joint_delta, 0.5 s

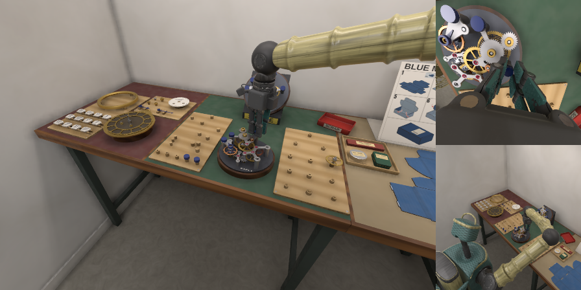R joints 129 25 58 99 -56 -75 3, 721 -24 82, -1 -1 -100, 84 -55 0, 16. Torso joints 458. Base. Camera 136 14 452, 78 14 -61, 17 -99 0

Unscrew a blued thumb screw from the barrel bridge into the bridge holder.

R504499501498504496498494 B500500500
